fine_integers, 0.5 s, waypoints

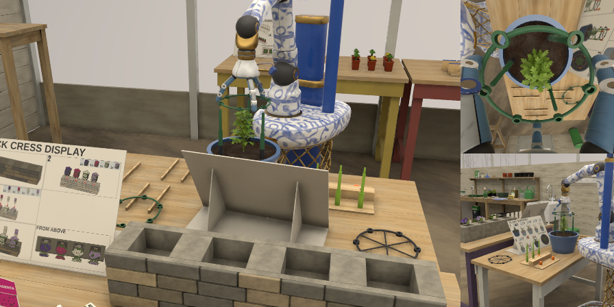R 452 60 321, 3 0 -100, 99 -15 3, 142, tips 0 -93 140, 81 47 139, -81 46 139. Base. Camera 1725 887 769, -76 -53 -39, -57 82 0
45202,6049,32139,23688,20326,431,14210,0,-9254,14018,8124,4678,13936,-8115,4647,13925,0,0,0

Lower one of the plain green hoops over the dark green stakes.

45285,5964,31562,23701,20347,496,14210,100,-8464,14396,7068,4058,14482,-7194,4057,14429,9,-4,2
